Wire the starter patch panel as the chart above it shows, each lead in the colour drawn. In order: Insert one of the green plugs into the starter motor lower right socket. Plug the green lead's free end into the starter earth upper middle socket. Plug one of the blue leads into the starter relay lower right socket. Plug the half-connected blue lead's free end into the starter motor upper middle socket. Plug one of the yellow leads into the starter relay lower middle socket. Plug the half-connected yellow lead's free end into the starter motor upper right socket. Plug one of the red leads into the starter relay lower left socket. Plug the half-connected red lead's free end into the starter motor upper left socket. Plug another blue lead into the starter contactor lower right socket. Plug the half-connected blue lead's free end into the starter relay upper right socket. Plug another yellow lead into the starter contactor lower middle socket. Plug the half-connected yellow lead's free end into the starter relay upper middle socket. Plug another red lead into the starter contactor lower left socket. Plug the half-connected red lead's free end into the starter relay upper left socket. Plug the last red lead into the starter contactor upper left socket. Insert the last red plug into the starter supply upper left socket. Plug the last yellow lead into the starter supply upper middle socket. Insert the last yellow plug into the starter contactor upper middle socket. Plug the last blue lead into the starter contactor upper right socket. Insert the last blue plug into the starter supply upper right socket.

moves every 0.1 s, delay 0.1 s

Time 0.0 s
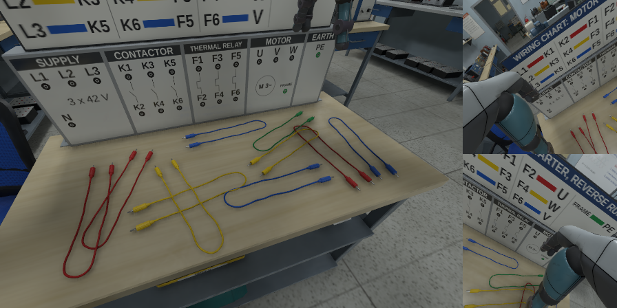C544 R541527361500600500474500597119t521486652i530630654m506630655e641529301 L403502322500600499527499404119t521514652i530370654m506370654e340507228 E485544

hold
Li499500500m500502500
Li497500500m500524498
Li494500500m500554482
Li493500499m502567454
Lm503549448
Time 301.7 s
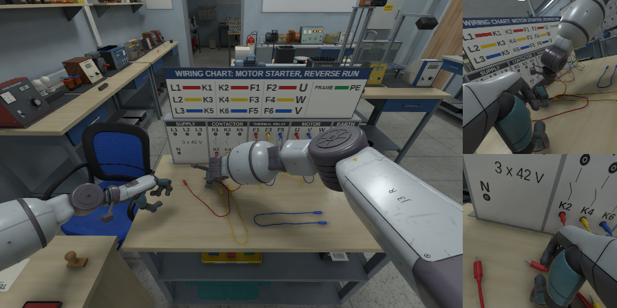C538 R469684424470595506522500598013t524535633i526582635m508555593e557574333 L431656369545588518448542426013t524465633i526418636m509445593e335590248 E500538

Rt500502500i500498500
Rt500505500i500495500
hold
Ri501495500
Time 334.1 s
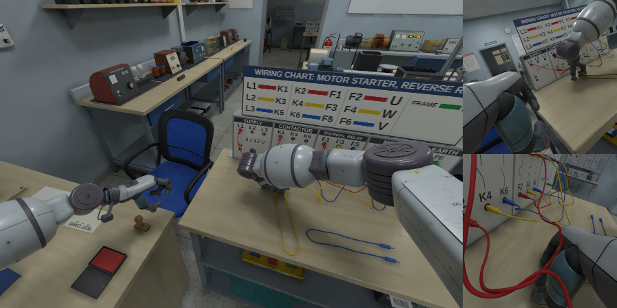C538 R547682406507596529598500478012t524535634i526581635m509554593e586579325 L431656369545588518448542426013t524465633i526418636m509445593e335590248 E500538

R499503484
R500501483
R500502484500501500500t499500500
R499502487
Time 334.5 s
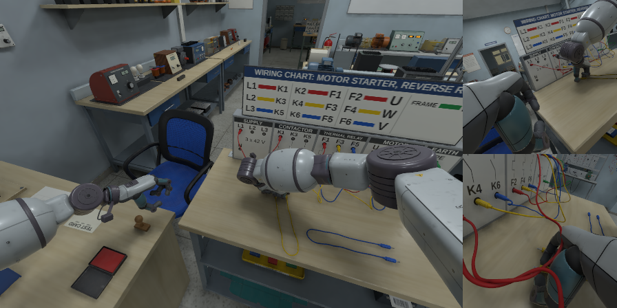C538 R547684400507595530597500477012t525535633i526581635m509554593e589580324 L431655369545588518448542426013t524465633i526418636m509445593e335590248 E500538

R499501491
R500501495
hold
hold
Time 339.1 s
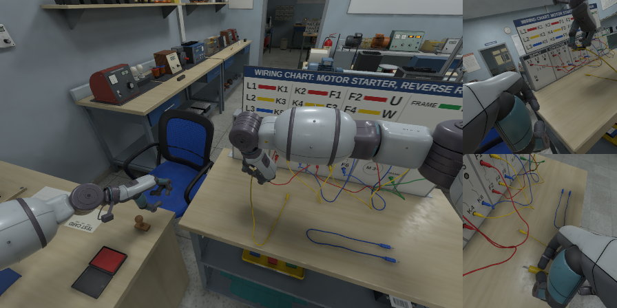C538 R516633385468586539583546467000t524543634i528568636m509556578e606562320 L431656369545588518448542426013t524465633i526418636m509445593e335590248 E500538

R498500539503502508500t502513494i502488492
R499501539503502508500t502514493i503486491
R498502539503501508500t502516492i503485490
R498502539503501508500t503517491i504483489
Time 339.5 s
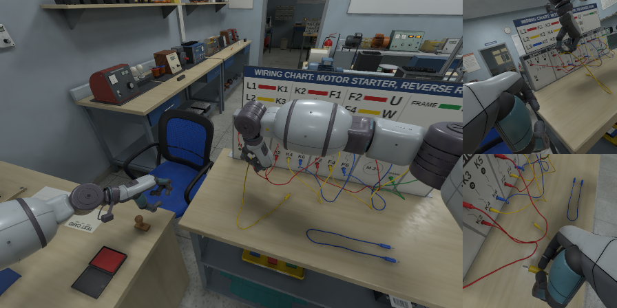C538 R515633399460581542577555467000t524543633i527568636m509556578e604563321 L431656369545588518448542426013t524465633i526418636m509445593e335590248 E500538

R498502540503502508500
R499502540504502508500e490503505
R499503539504502507500
R501503539503502506500
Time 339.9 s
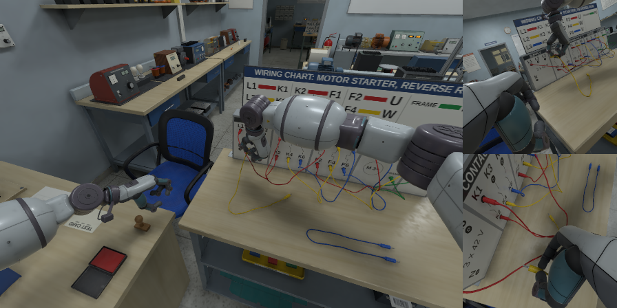C538 R513633418452574547568565467000t524543633i527568636m509556578e599566323 L431656369545588518448542426013t524465633i526418636m509445593e335590248 E500538

R503503539503501505500
R504503540502501503500
R506504539502501502500
R507504536
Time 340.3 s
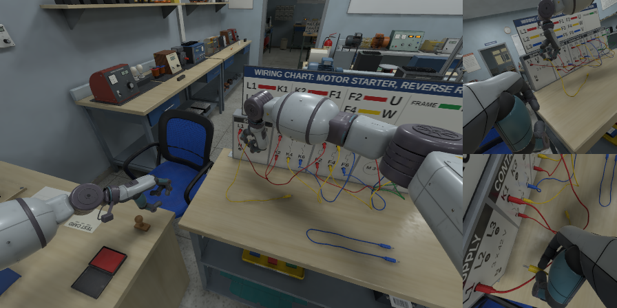C538 R515634435448570549564570468000t524543633i527568636m509556578e590567327 L431656369545588518448542426013t524465633i526418636m509445593e335590248 E500538

R509504531
R508502523501501500500
R506502516
R503502508
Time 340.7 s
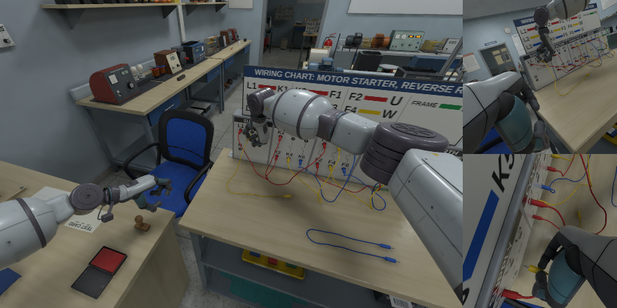C538 R518635445448569549563570468000t524543633i527568636m509556578e584568329 L431656369545588518448542426013t524465633i526418636m509445593e335590248 E500538

Rt501513494i503486491
Rt501509496i502490493m500500499
Rt501507497i502491494
hold
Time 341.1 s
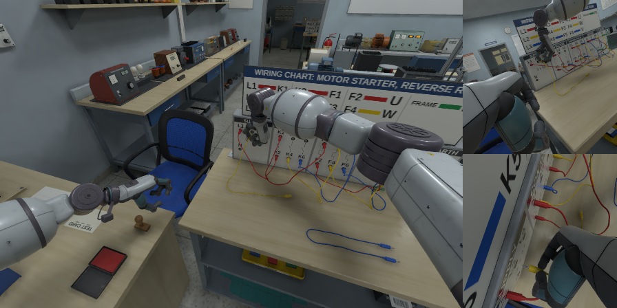C538 R518635446448569550564570468000t524543633i527568636m509556578e582568329 L431656369545588518448542426013t524465633i526418636m509445593e335590248 E500538

hold
Rt501509496m500500501
R501500502500499500500i502490494
R502500504
R502500505501499500500
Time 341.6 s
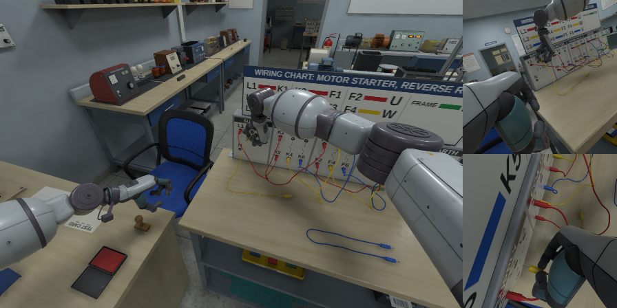C538 R518635447448569550564570469000t524543633i527568636m509556578e582568329 L431656369545588518448542426013t524465633i526418636m509445593e335590248 E500538

R501500505501498500500
R501500505
R502500505500498500500
R501500505
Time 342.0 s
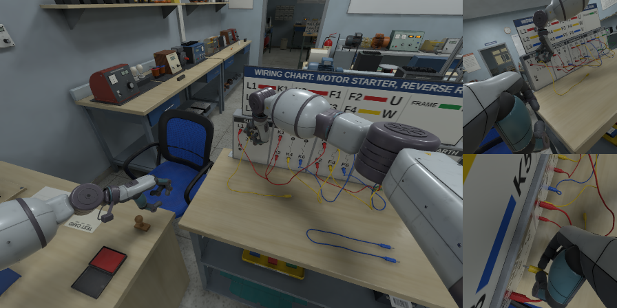C538 R519635449447569549564571471000t524543633i527568636m509556578e580568330 L431656369545588518448542426013t524465633i526418636m509445593e335590248 E500538

R502500505
R502500505
R502500505
Rt501510496i502489493
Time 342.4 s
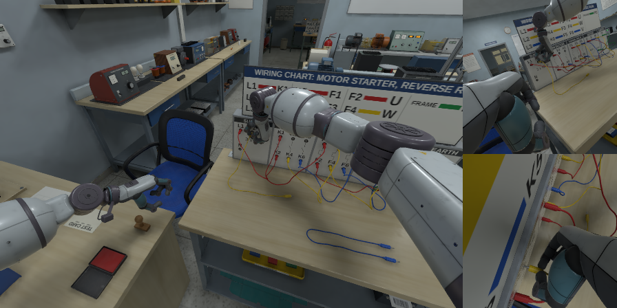C538 R520635451446569548565571471000t524543633i527568636m509556578e578568330 L431656369545588518448542426013t524465633i526418636m509445593e335590248 E500538

Rt502512495i503487492
Rt502514494i503485490
R500500501t502516493i502483489
Rt502518491i498481487
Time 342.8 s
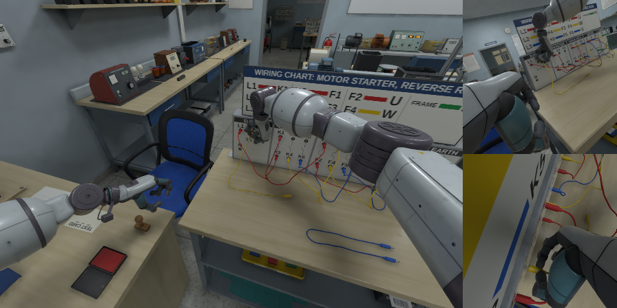C538 R520636451446569548565571471000t524543633i533568636m509556578e578568330 L431656369545588518448542426013t524465633i526418636m509445593e335590248 E500538

Rt504519490i501480486
Rt504517491i503481487
Rt503513494i502485490m500500499
Rt503509496i502488493m500500498
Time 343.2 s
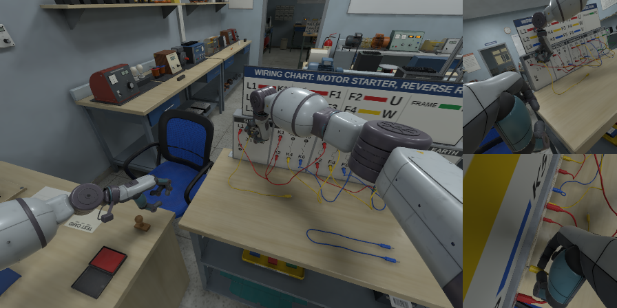C538 R520635452446569548565571471000t523544633i528568636m509556578e578568331 L431656369545588518448542426013t524465633i526418636m509445593e335590248 E500538

Rt503508496i502489493m500500499
hold
Rm500500501
R501499500501500499500
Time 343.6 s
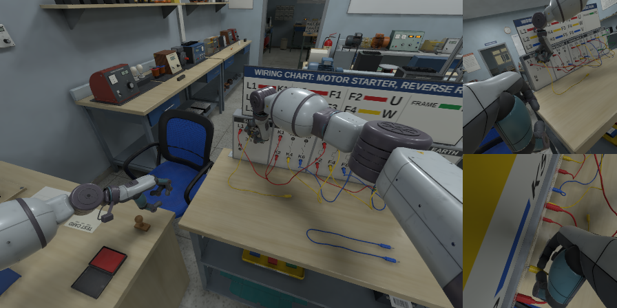C538 R520635452446569548565571471000t524543633i529568636m509556577e578568330 L431656369545588518448542426013t524465633i526418636m509445593e335590248 E500538

R502499501502502499500
R503498502503503499500
R504499504t503511495i502488492
R503499506502502499500t503513495i502486491
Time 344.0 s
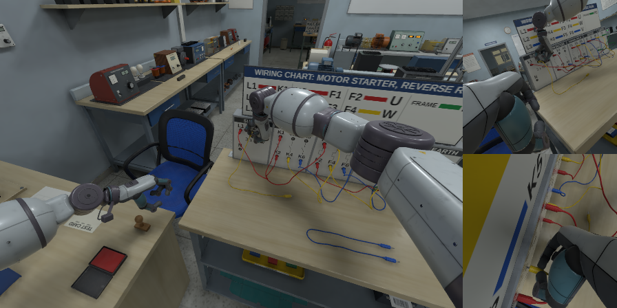C538 R520635452448568552565571472000t523543633i528568636m509556578e579568330 L431656369545587518448542426013t524465633i526418636m509445593e335590248 E500538

R503499507502502499500t504516493i502484489
R503497507502502499500t505518492i501481487
R504498507502502500500t506519491i503480486
R504500508t506521489i505478484
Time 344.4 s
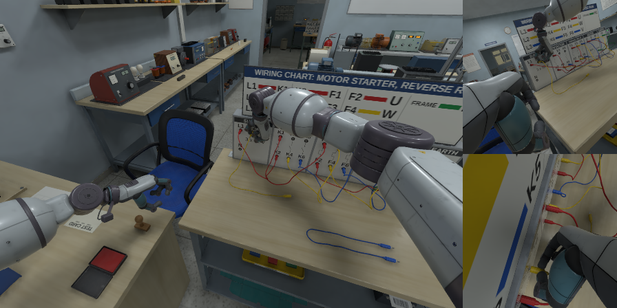C538 R521634453450568554565570472000t522544633i527568636m509556578e579568331 L431655369545587519448542426013t524465633i526418636m509445593e335590248 E500538

R505500509501501500500
R506499510
R506499510t505521488i505478485
R507499511
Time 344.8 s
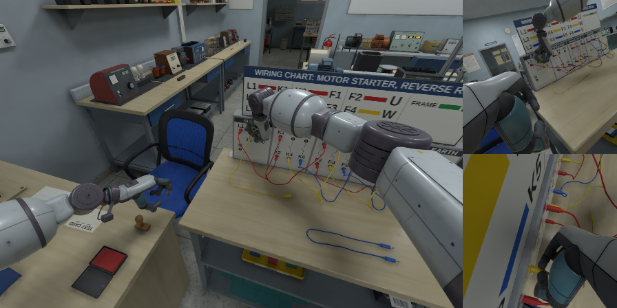C538 R521635455451567555565571472000t520544633i527569637m509556578e578568331 L431655369545587519448542426013t524465633i526418636m509445593e335590249 E500538

R507499512
R501502502
R500502501500500500500
hold
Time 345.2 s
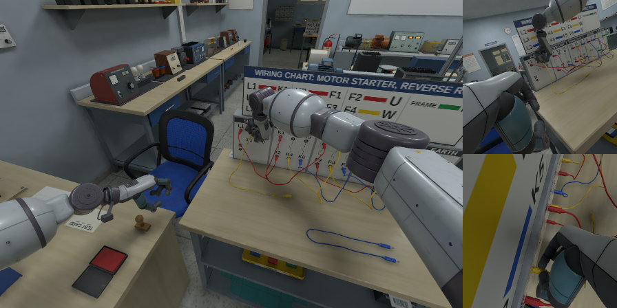C538 R522635455451567556565571472000t519545632i527569637m509556578e578568331 L431655369545587519448543426013t524465633i526418636m509445593e336590249 E500538

hold
hold
hold
R501501501
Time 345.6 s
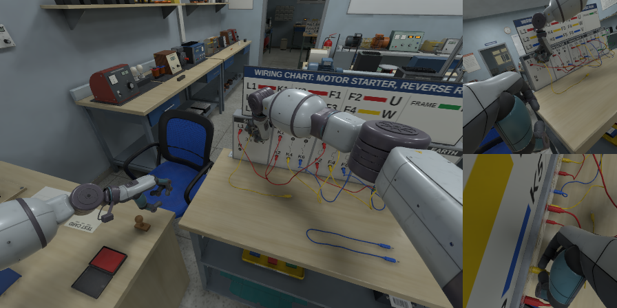C538 R521635455451567556565571472000t520544632i527569637m509556578e577568331 L431656369545587518448542426013t524465633i526418636m509445593e335590249 E500538

R501501500
R500501499
R500501498
hold
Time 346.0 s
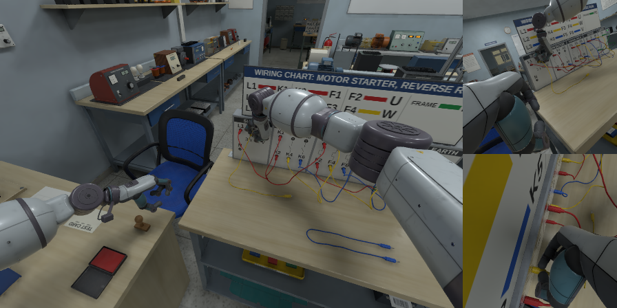C538 R521635454451567556565571472000t520544633i527568637m509556578e578568330 L431656369545588518448542426013t524465633i526418636m509445593e335590248 E500538

L500499500
hold
R500501499
Rt504516492i503483489
Rt501506498i501494497
R501501500t500499500i499500500
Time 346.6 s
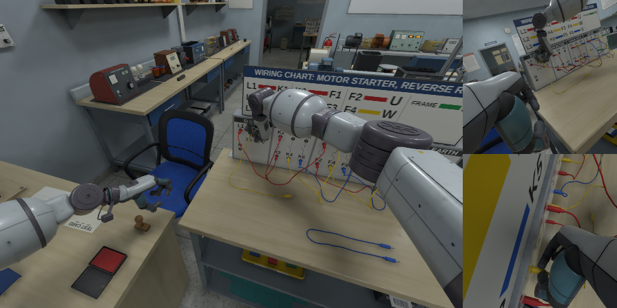C538 R521635454451567555565571472000t521544633i528568637m509556578e578568330 L431656369545588518448542426013t524465633i526418636m509445593e335590248 E500538

R501500500i499501500
R501499497t501499500i500502500
R502495489t501499500i500502500
R504490478500499500500t500497500i499503500
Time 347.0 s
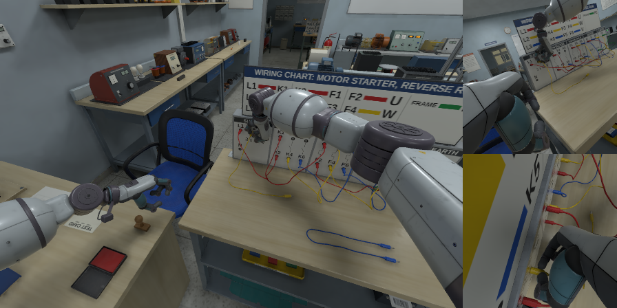C538 R522634452451567555565570472001t521542633i527570637m509556578e581567330 L431656369545587518448542426013t524465633i526418636m509445593e335590248 E500538

R505487462499496498500t501493500i499508499m500499504
R505488451499490496500t502491500i499511499m500499507
R504491453499481493500i499509499m500500507
R502495462498473489500t502498500m500500507
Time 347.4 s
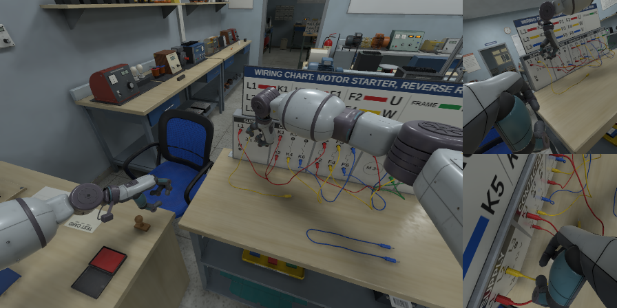C538 R523630437449570551571567478012t522534633i526579636m509555583e594565326 L431655369545587518448542426013t524465633i526418636m509445593e335590248 E500538

R501498469499469487500t502501500m500500507
R500499472500468487500t501502500m500499506
R500499472502468487500m500499504
R500498472504468488500
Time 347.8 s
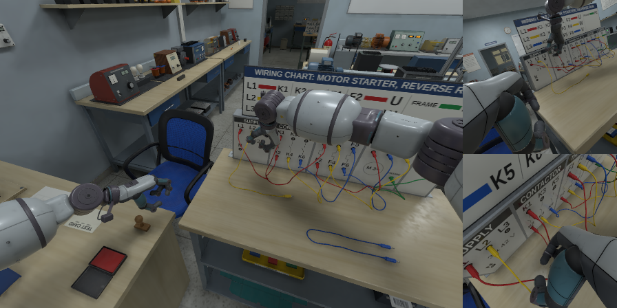C538 R524630422446580527584553513013t524534633i526582636m509555591e605561321 L431656369545587518448542426013t524465633i526418636m509445593e335590248 E500538

R501499471506469488500m500500501
R501499471508469489500
R500499472509468491500
R500499472509468492500e527492482
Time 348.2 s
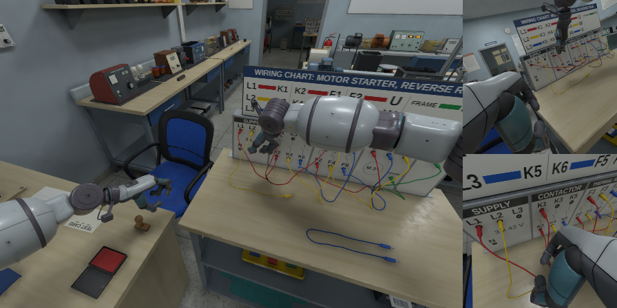C538 R524629408453587511573532560013t524535633i526582636m509554592e617557314 L431655369545587518448542426013t524465633i526418636m509445593e335590248 E500538

R500499472510469493500e528493480
R499499472512469494500e529496477
R499499471513468496500
R500499470512469498500
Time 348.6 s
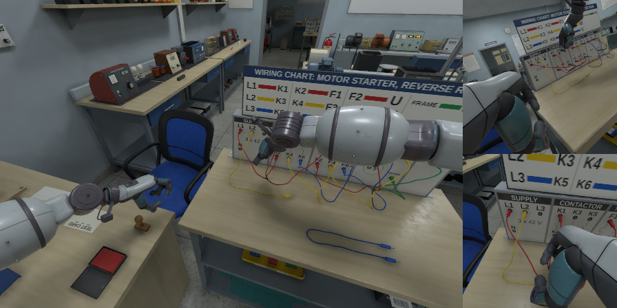C538 R524629396459591505540513591013t524535633i526582636m509554592e629555305 L431655369545587518448542426013t524465633i526418636m509445593e335590248 E500538

R500500466511473500500
R500500464509479501500
R499500468505487501500
R499499475e512498487
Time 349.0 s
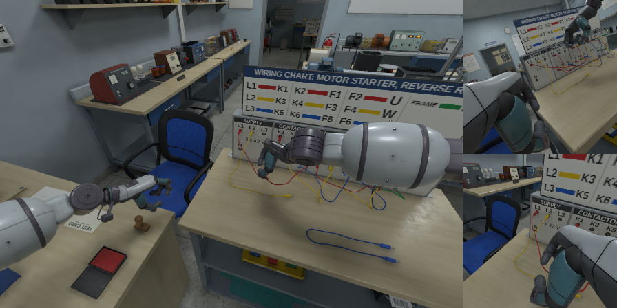C538 R523629382459591504510500600013t524535633i526582636m509554592e639556294 L431655369545587518448542426013t524465633i526418636m509445593e335590248 E500538

R499500486
hold
hold
hold
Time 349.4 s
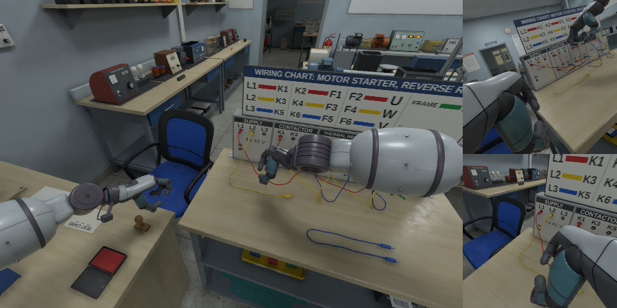C538 R523629378458591504509500600013t524535633i526582636m509554592e641556292 L431655368545587518448542426013t524465633i526418636m509445593e335590248 E500538

hold
B499496495
B498490486
B496483476
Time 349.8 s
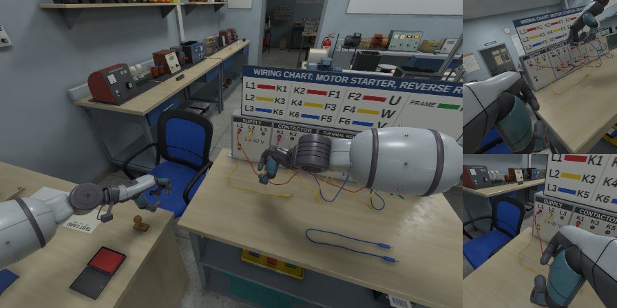C538 R524629378458591504509500600013t524535633i526582636m509554592e642556292 L432656368545587518448543426013t524465633i526418636m509445593e336590248 E500538

B495476467
B494471460
B493467455
B493466452
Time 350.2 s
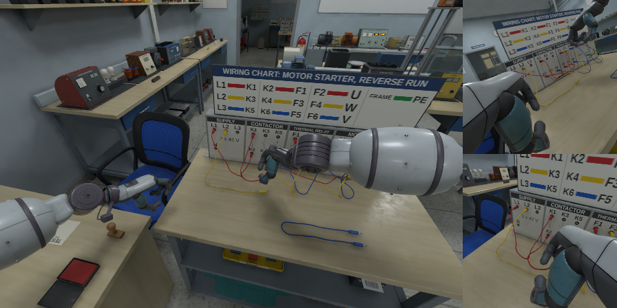C538 R523629378458591504509500600013t524535633i526582636m509554592e641555292 L431655368545587518448542426013t524465633i526418636m509445593e335590248 E500538

B493466452
B493468454
B493471459
B494476466
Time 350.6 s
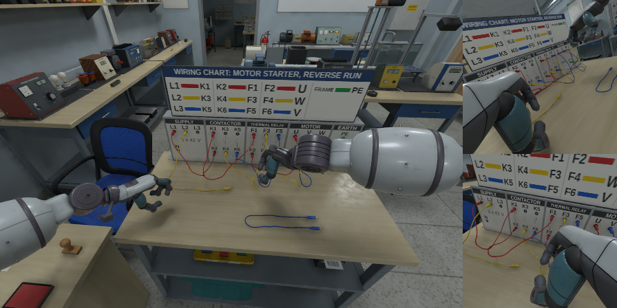C538 R523629378458590504509500600013t524535633i526582636m509554592e640556292 L431655368545588518448542426013t524465633i526418636m509445593e334590248 E500538

B496482474
B498489484
hold
hold
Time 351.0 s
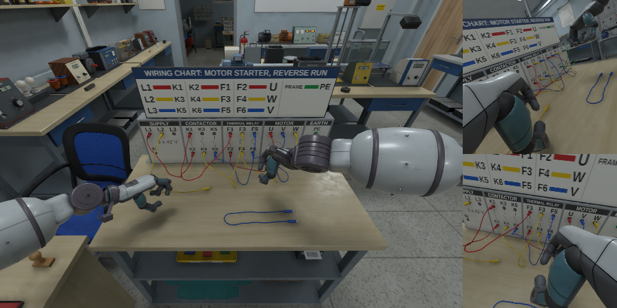C538 R523629378457590504509500600013t524535633i526582636m509554592e640556292 L431655369544588518448542426013t524465633i526418636m509445593e334590248 E500538

hold
hold
hold
L504500500
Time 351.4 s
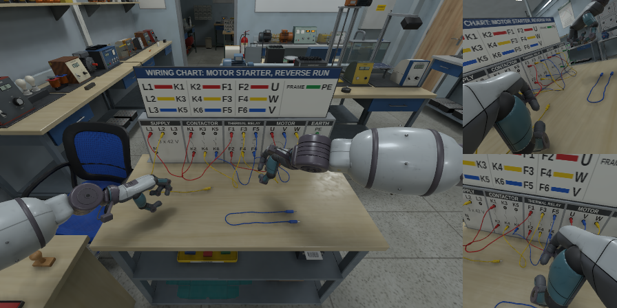C538 R523629378458591504509500600013t524535633i526582636m509554592e641556292 L431655368545587518448542426013t524465633i526418636m509445593e336590248 E500538

L512505502500499500500
L520510504499498501500
L521511504498496501500
L517507503497494501500
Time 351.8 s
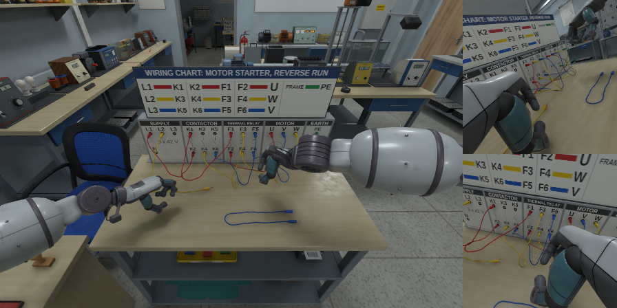C538 R523629378458591504509500600013t524535633i526582636m509554592e641556292 L438658370543588518450541424013t524465633i526418636m509445593e337590253 E500538

L514506501497494501500
L514505501497494501500
L513506501497494501500
L512506502498493501500
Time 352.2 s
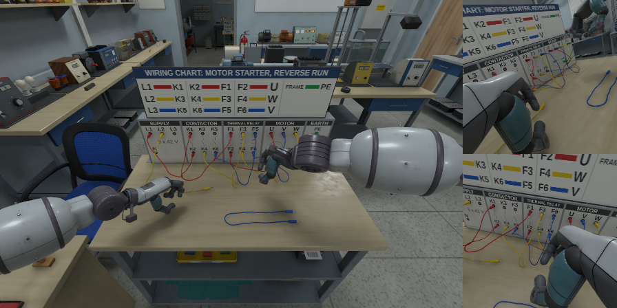C538 R523629378458591504509500600013t524535633i526582636m509554592e641556292 L444661370541590518456536418013t524465633i526418636m509445593e339593256 E500538

L514507503497492502500
L523512506494487502500
L530516511491481502500
L531521518489475502500
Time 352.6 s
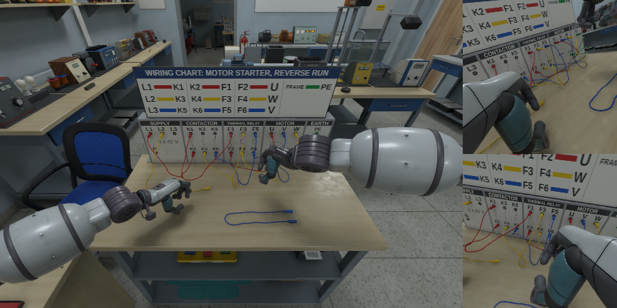C538 R523629378458591504509500600013t524535633i526582636m509554592e641556292 L452666373536592517471528408013t524465633i526418636m509445593e349611255 E500538

L528522527488472502500e556558519
L521522535488472501500
L511520542488472500500
L503518545489475499500
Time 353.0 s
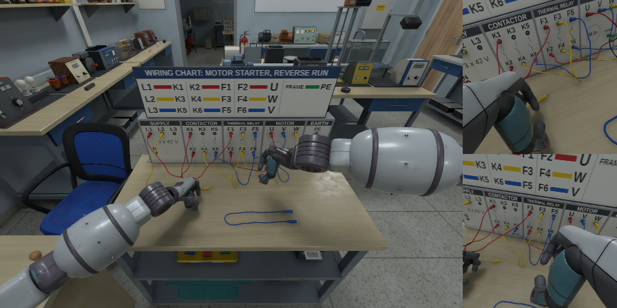C538 R523629378458591504509500600013t524535633i526582636m509554592e641556292 L460674384530594513504512401013t524465633i526418636m509445593e366628262 E500538

L501515546491479498500
L501509541494486499500e534504531
L501505532
L500502521
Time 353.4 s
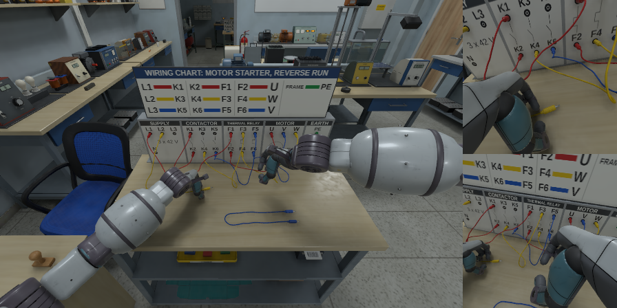C538 R523629378458591504509500600013t524535633i526582636m509554592e641555292 L461680403530595509530500405013t524465633i526418636m509445593e386634277 E500538

hold
L500500501
hold
hold
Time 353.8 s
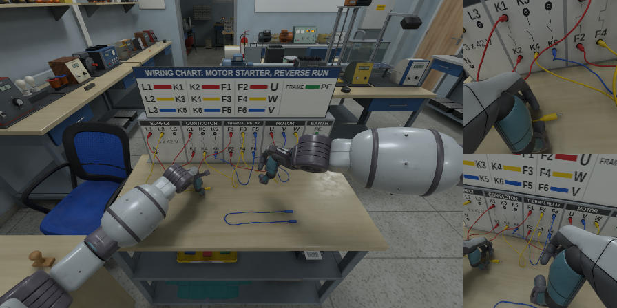C538 R523629378458591504509500600013t524535633i526582636m509554592e641556292 L461680405529595510530500405013t524465633i526418636m509445593e388634279 E500538

hold
hold
L499500501
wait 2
L501500500
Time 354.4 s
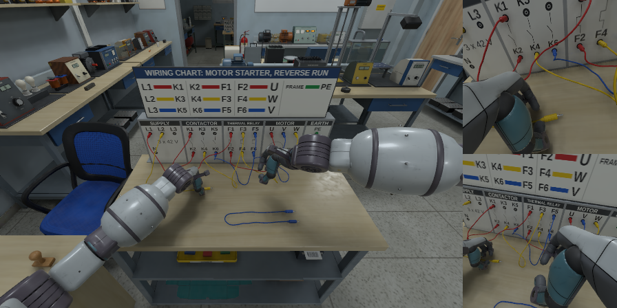C538 R523629378458591504509500600013t524535633i526582636m509554592e641556292 L460680405529595510530500405013t524465633i526418636m509445593e388634279 E500538

L504502502500503500500
L508505504500507500500
L508509504500509500500
L506512503500508500500
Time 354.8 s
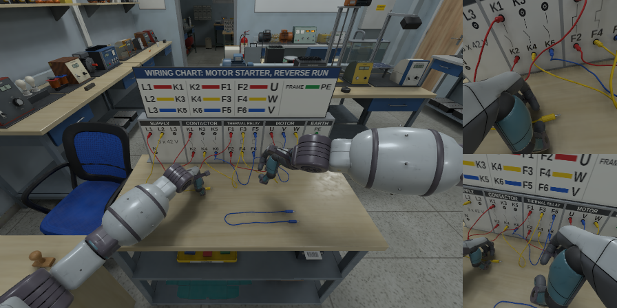C538 R523629378458591504509500600013t524535633i526582636m509554592e641556292 L463681406530595508524500403013t524465633i526418636m509445593e388633280 E500538

L503511502500505500500
L501508501
hold
hold
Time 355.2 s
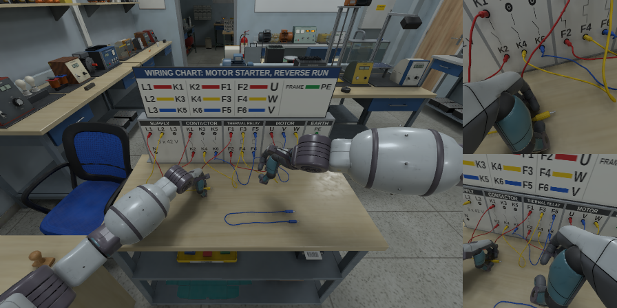C538 R523629378458591504509500600013t524535633i526582636m509554592e641556292 L464685407530595506518500402013t524465633i526418636m509445593e389633281 E500538

Li500501499
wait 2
L499502500
L500503500
L500500500
L499500500
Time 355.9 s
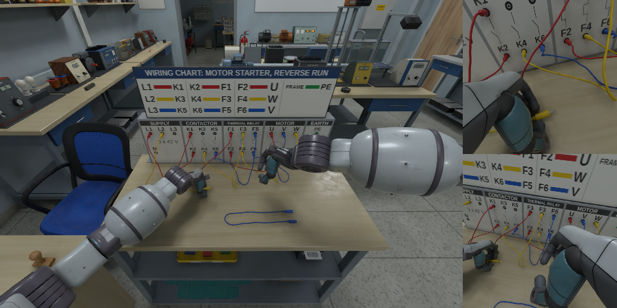C538 R523629378458591504509500600013t524535633i526582636m509554592e641556292 L464686407530595506518500402012t524465633i526419635m509445593e389634281 E500538

hold
L500500500
hold
hold
L499501500
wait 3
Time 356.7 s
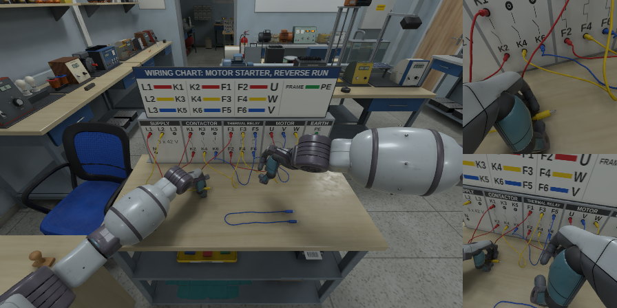C538 R523629378458591504509500600013t524535633i526582636m509554592e641556292 L463685407530595506518500402012t524465633i526419635m509445593e389634280 E500538

L500501500t499497500i500503500
Lt500496500i501504500
Li501504500
Lt500497500i501504500
Li500504500
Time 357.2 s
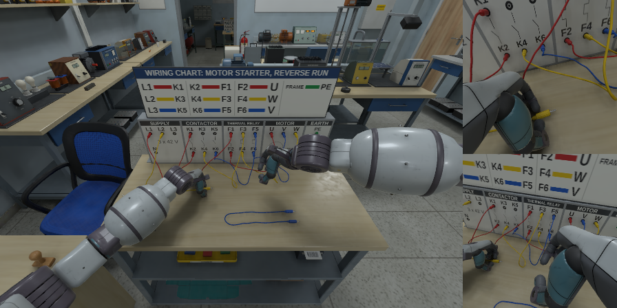C538 R523629378458591504509500600013t524535633i526582636m509554592e641556292 L463685407530595506518500402006t525461633i527424635m509445593e389634280 E500538

Li500504500
Lt500497500i500504500
Li500504500
Lt500496500i501504500
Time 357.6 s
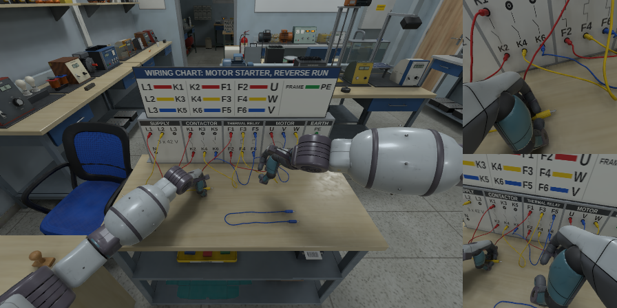C538 R523629378458591504509500600013t524535633i526582636m509554592e641556292 L463686407530595506518500402001t525459633i527428635m509445593e389634280 E500538

Lt500501500i500501500
Lt500494497i501506497m500500498
Lt501487494i502512493m500501496
Lt502483492i503516491
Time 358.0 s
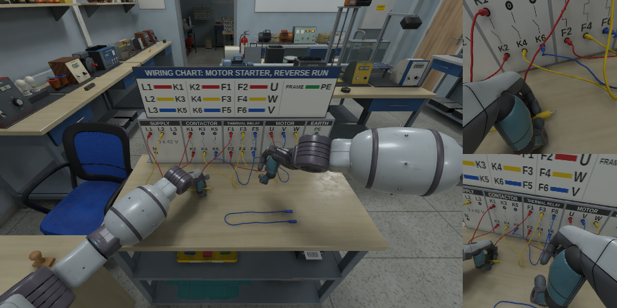C538 R523629378458591504509500600013t524535633i526582636m509554592e641556292 L463686407530595506518500402000t524458632i527430635m509445592e389634280 E500538

Lm500500496
Lt502485494i502513493m500500496
Lt501489495i499510495m500500496
Lt501493497i499507497m500500496
